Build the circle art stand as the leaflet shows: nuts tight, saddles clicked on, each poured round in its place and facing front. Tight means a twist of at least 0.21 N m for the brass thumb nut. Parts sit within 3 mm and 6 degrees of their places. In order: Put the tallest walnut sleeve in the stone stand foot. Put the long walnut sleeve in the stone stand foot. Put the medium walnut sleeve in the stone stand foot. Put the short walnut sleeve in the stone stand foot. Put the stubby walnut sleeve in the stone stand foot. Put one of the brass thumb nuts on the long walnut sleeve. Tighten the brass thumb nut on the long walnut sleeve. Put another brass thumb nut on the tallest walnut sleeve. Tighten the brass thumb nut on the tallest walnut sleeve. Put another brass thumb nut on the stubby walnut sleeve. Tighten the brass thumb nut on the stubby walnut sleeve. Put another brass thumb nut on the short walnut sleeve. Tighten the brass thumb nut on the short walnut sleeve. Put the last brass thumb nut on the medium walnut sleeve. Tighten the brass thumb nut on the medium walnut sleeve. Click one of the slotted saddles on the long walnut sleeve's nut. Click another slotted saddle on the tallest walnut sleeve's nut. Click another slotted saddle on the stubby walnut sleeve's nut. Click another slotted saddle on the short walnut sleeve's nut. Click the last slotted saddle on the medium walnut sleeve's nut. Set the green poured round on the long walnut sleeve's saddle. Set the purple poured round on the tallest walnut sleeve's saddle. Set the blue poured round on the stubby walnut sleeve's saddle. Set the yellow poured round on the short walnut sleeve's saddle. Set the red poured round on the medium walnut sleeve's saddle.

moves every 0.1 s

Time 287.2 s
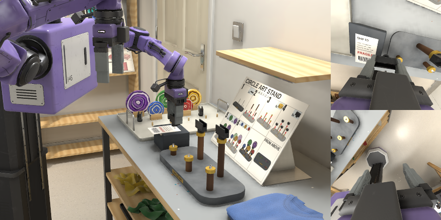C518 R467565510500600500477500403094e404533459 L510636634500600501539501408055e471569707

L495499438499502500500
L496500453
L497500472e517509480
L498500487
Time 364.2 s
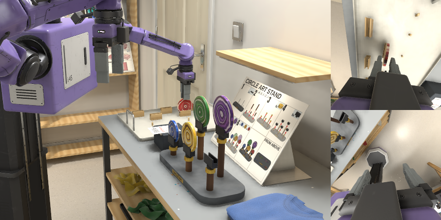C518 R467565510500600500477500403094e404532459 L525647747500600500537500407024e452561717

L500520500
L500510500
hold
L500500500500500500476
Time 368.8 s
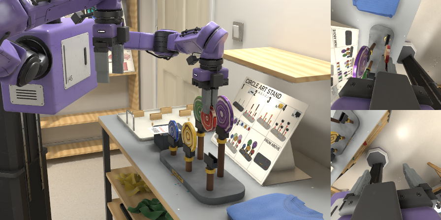C518 R467564509500600500477500403094e404532459 L534603552499600501408499460009e502562630

L508539477e491521474
L504527491
hold
hold
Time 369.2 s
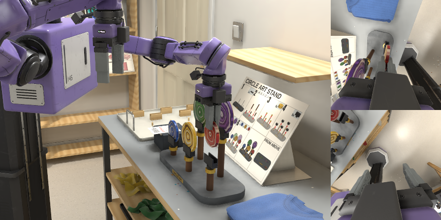C518 R467565510500600500477500403094e404532459 L535612548500600500407500463009e500567623

hold
hold
L500509500
L500518500
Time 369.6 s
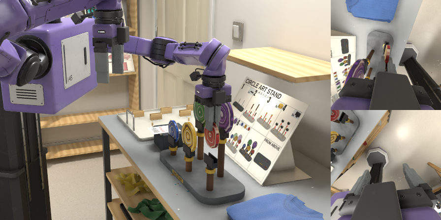C518 R467565509500600500477500403094e404532459 L535613548500600500407500463009e500568624

L500522501
L500519500
L500514500
L500511500
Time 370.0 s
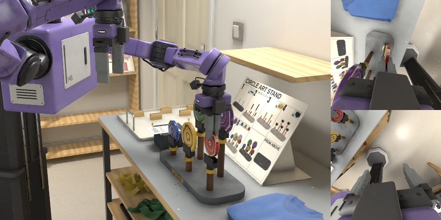C518 R467565510500600500477500403094e404532459 L535620548500600500407500463009e500570624

L499507500
hold
hold
hold
L500504500e498506501
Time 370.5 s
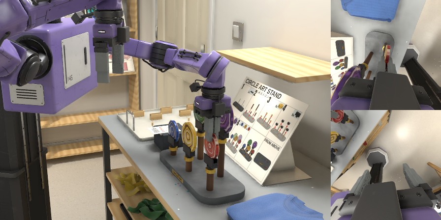C518 R467565510500600500477500403094e404532459 L535621548500600500407500463009e500571624

L500507500
L500510500
L500510500
L500508500
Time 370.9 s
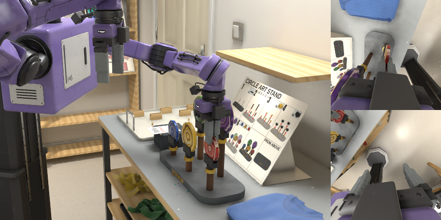C518 R467565510500600500477500403094e404532459 L535624548500600500407500463009e499573623

hold
hold
hold
L499500500500501500515
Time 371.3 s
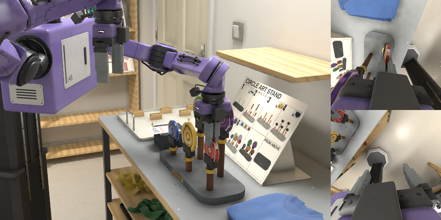C518 R467564510500600500477500403094e404532459 L535625548500600500407500463009e499574623

hold
hold
L500500500
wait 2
L500486500
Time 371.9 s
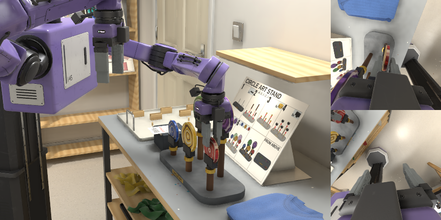C518 R467565510500600500477500403094e404532459 L535625548500600500407500463024e499574624

L497471501500500500524e503488503
L484455504e507481512
L467449508500500500540e509480520
L449450512500500500528e511475527
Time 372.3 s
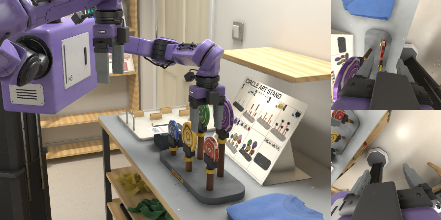C518 R467565509500600500477500403094e404532459 L529611549501600500407501463076e501569627

L436455515500500500523e509475530
Re501502499 L429461517e507472527
L426463517501500501505e504469523
L427466517e502466515
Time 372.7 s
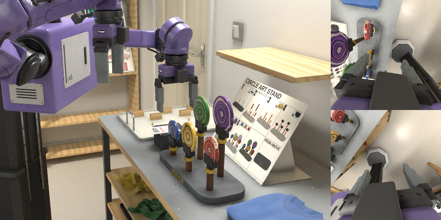C518 R467565510500600500477500403094e404533459 L506597554502600499407501463093e504560636

L430467516e500466511
L441472514e499471508
L454479511e498477503
L472488507
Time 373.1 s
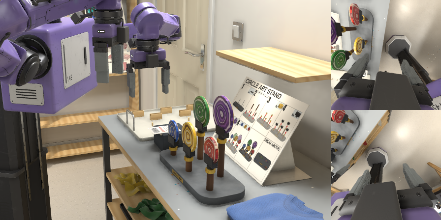C518 R467564510500600500477500403094e404533459 L489589558502600499407501463093e504550639

hold
hold
hold
hold
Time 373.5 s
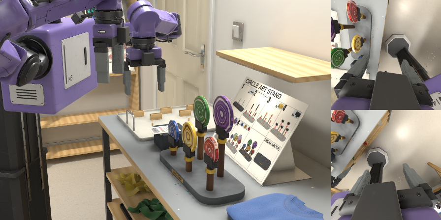C518 R467565509500600500477500403094e404533459 L486587559501600500407501463093e503548639

hold
hold
hold
hold
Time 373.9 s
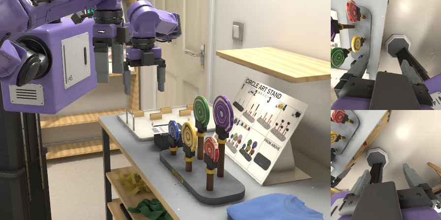C518 R467565510500600500477500403094e404533459 L486587559500600500407501463093e503548639

hold
hold
